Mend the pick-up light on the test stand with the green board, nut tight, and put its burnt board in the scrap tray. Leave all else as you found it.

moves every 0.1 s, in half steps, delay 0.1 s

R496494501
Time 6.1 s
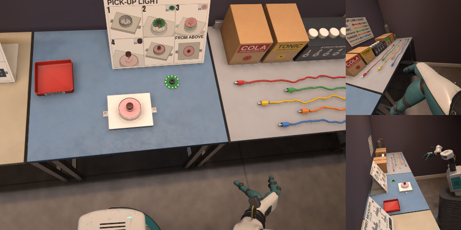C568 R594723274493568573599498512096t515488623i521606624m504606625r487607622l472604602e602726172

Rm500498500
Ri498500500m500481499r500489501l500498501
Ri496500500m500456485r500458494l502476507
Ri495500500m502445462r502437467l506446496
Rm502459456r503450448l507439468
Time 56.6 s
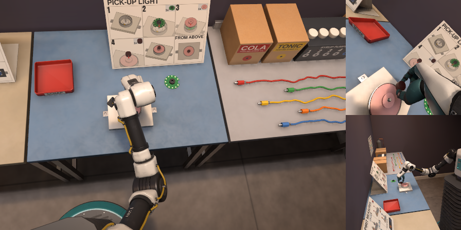C568 R487755364499600500464500593011t517528624i515564625m507545562r490543556l478542551e507739270

R490544567500534498500
R493552552502530498500
R496548528502520498500
R498534508502512498500t500513496
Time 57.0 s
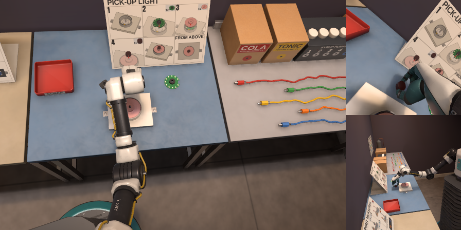C568 R485767380499600499489501599011t517528624i515564625m507545562r490543556l478542551e490735279

R498518500
R498508498
hold
hold
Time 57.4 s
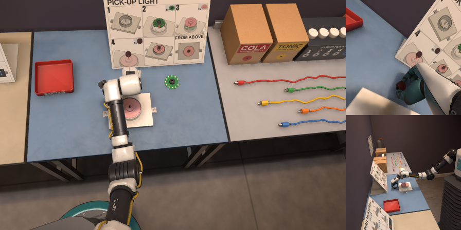C568 R484771381500600499493501600011t516528624i515564625m507545562r490543556l478542551e489736278

R500496498
hold
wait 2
R498496498500504500500t500507498i501493498
R498494498502506500500t500499500i500499500
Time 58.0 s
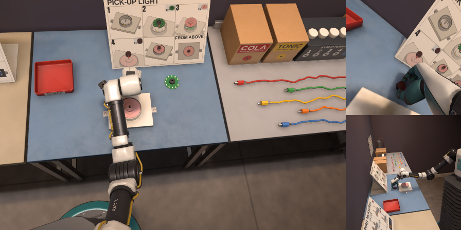C568 R485771381500600499494501600011t516528624i515564625m507545562r490543556l478542551e489736278

R498486498501508504500t500498500i500502500
R501478496499510512500t500496500i500504500
R505470497500516518500t500492500i500511500m500499503r500499502l500499501
R505466495501520523500t500492500m500499507r500500504l501498505
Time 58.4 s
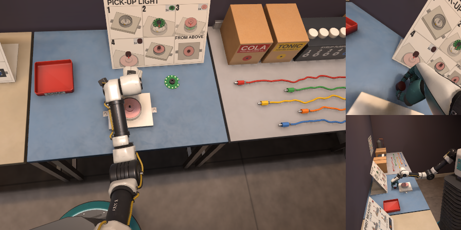C568 R485768381494600500500500600016t516524624i515567625m507545562r490543556l478542551e490736278

R504454480501520525500t500496500m499499509r500499503l500499504
R507446465503520523500r500498506l500500504
R509450447505520524500m500500505l500499504
R512462435505520526500m500500503r500500503
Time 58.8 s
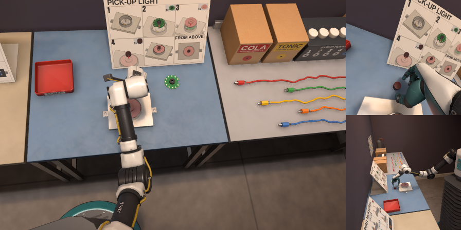C568 R486759376476597505516499599026t516519624i515576625m506543572r490541562l478541556e497738275

R513472429504522528500t499500501r500500502l501499503
R511478429505522526500r500500502
R509484430507520524500
R508488432507518524500
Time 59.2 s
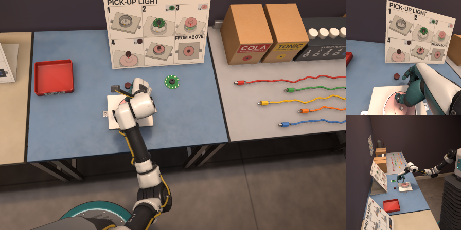C568 R488753360459590516534499594026t515518625i515576625m506543574r490540565l479539559e518742257

R506500440506516520500
R506512454505512515500
R501520476504508509500
R500522492503504505500
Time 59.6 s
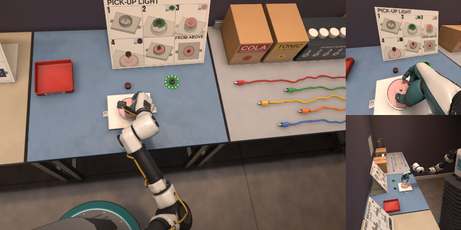C568 R489754351451584523543500590026t515519625i515576625m506543574r490540566l479539559e529741246

R498516500502502502500
R498508500
R498502500500500502500
R498500500
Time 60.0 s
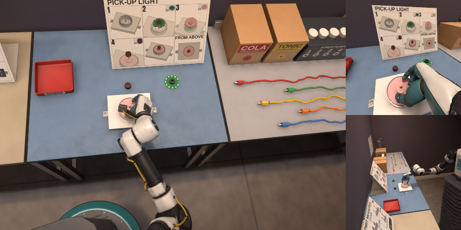C568 R489758351449582525544500590026t515519625i515576625m506543574r490540566l479539559e529742243

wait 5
R498498500
hold
hold
hold
R498498500
R498502500
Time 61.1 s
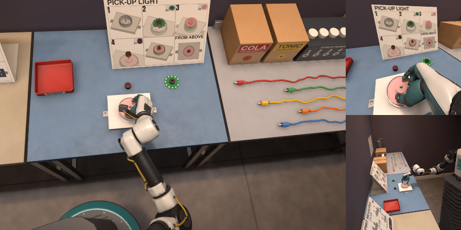C568 R489758351449582525544500590026t515519625i515576625m506543574r490540566l479539559e529742243

R498506500
R496506499
R496504499
R498504500
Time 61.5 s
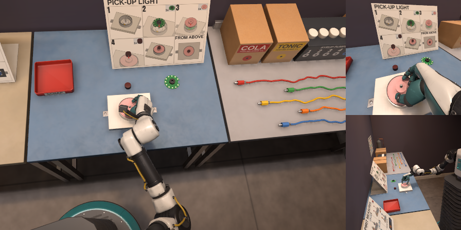C568 R489760351449582525544500590026t515519625i515576625m506543574r490540566l479539559e528742242

R498504498
R498496500
R498496500t499499499
hold
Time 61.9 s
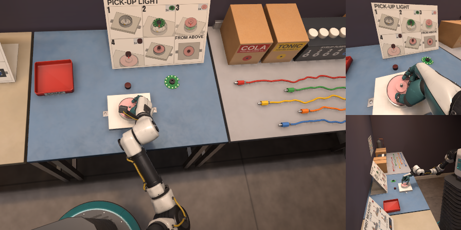C568 R489760351449582525544500590025t515519625i515576625m506543574r490540566l479539559e528743242

hold
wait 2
Rt500502501i499498500
Rt500504501i499495500
Rt500505500i500495500
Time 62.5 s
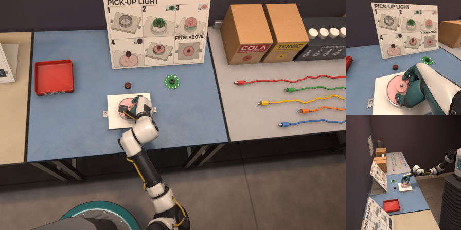C568 R489760351449582525544500590026t515518624i515576625m506543574r490540566l479539559e528743242

Rt500506500i500494500
Rt500506500i500494500
Ri500494500
Rt500501500i500498500
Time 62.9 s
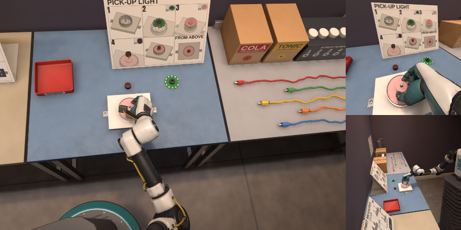C568 R489760351449582525544500590017t515524625i515569626m506543574r490540566l479539559e528743242

Rt500505498i501494498m500500499
Rt501510497i502490497m500500497r500500497l500500498
Rt501512497i502488497l501500497
R498496498m500500497r500500497
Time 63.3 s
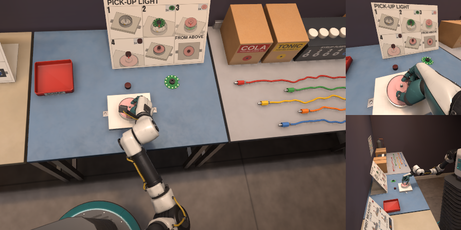C568 R489760351449582525544500590016t515525624i515567625m506543573r490540565l479539559e528743242

R498488498500504498500m500500497r500500497l501501497
R498476498500508498500m500500497
R496464497500514500500m500500497r500500497l500500498
R496456497500520500500i501490497m500500497r500501497l500500498
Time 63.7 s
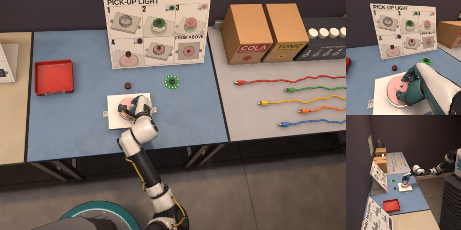C568 R489758351450583526546500589015t515525624i516567625m506543569r490540561l479540555e527743243

R511460498500518500500
R530470502500514500500m500500497r500501497l500501498
R556488504500516500500
R580506507500522500500
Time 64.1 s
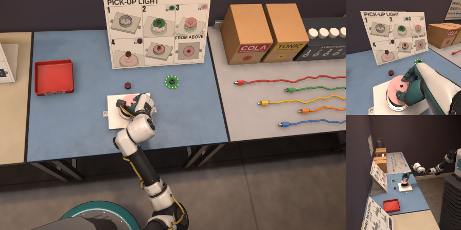C568 R494750352454582533559500581015t515525624i516567625m506543565r490541557l479540552e532739244

R593516507500526500500i501490498m500501498r499501499l500501499
R598520508500530500500
R600522509500532498500
R598526508500532498500
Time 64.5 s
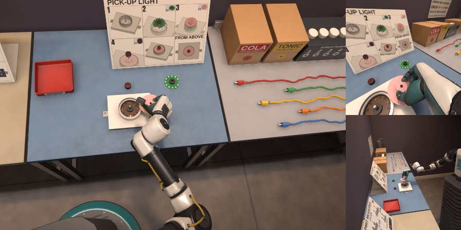C568 R515755354462582542574500567016t515525624i515567625m506544563r490542556l478542551e546726242

R585540506500528500500
R565554503500524500500
R538554502500518498500
R512540501500510498500
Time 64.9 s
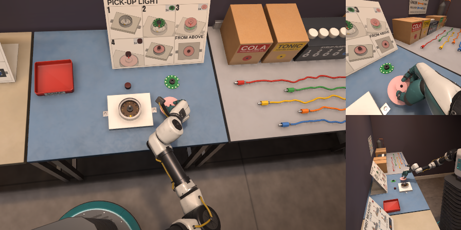C568 R532763355470582548585500553016t515525624i515567625m506544563r489542556l478542551e546726241

R500526500
R498510500500502500500
R498502498500502500500
hold
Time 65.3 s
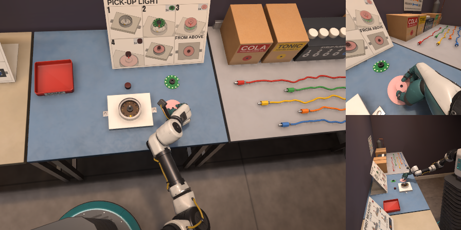C568 R534770356472583549587500549016t515525624i515567625m506544563r489542556l478542551e541732240

hold
R498496500500498500500t501510498i501491498m500501500r500501500
R498494500500496500500t500505499i500496499
R498482500500496500500t500499500i500501500m500499500r500499500
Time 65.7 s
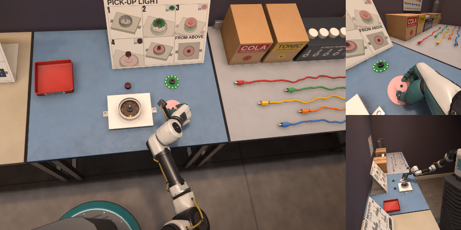C568 R534770356472583549587500549016t515525624i515567625m506545562r490543556l478542551e542732240

R496468499t500497500i500503500m500499500r500499500
R488454498502498500500t500495500i500504500
R472446496
R444450492500498500500i500503500m500499505r500499502l500500502
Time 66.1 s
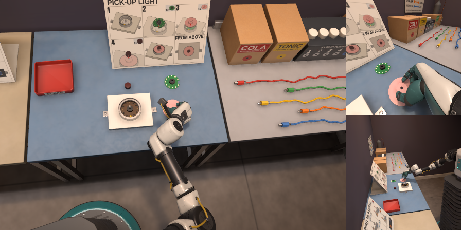C568 R533764356471582549586500551020t515522624i515570625m506544563r490542556l478542551e545728240

R418458491500496500500m500499506r500499506l500499503
R404468490m500500506l501497504
R398474489502496500500m500500506l501498505
R398478489502496500500m500500505r500500502l500500503
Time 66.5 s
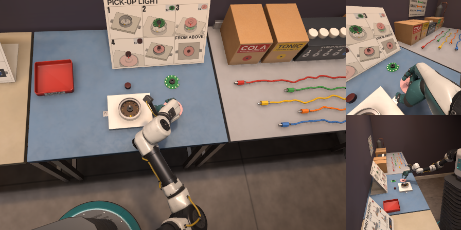C568 R517756354470582549585500552023t515520624i515573625m506543568r490541561l478540554e536736242

R400482489502496500500m500500504r500500502l500500503
R408488491r500500502
R420498491500498502500r500500502
R446518493500498502500r500500502l501500501
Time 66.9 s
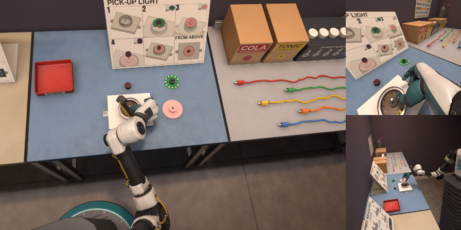C568 R494752351469581549584500554023t515520624i515574625m506543574r490541564l478539558e503753245

R475534495500498500500
R492536498502498500500
R498532498
R498518498
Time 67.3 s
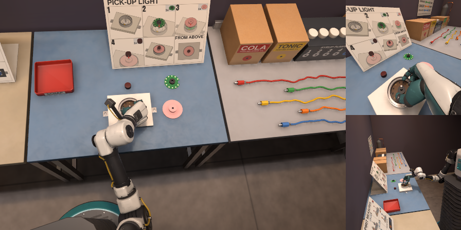C568 R489759351468581549583500556023t515520624i515574625m506543574r490541566l479539559e499755241

R498506498
R498500500
hold
hold
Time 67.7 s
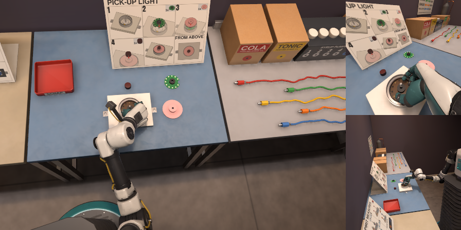C568 R489761351467581549583500556023t515520624i515574625m506543574r490541566l479539559e499755240

hold
R498498498t500503500i500497500
R498502498t500507499i501493499m500500498r500500498l500500499
R498506498t500502500i500497500m500500501r500499500l500500501
R498506498i500501500r500500501
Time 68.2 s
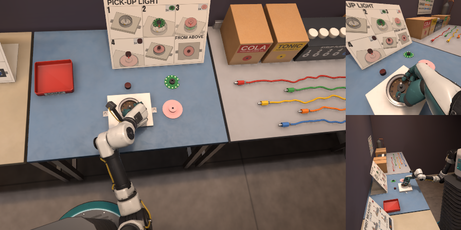C568 R489762351467581549583500556017t515524624i515569625m506543573r490540565l479539559e499755240

R498506500l500500501
R498506500
R498504498t500499500
hold
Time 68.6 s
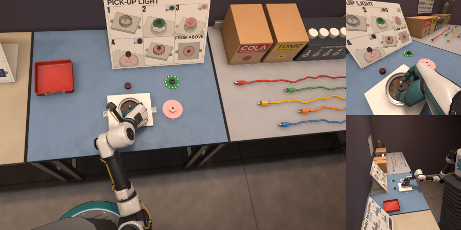C568 R489764351467581549583500556020t515523624i515572625m506543575r490540566l478539560e499755239

R498496500
hold
hold
hold
hold
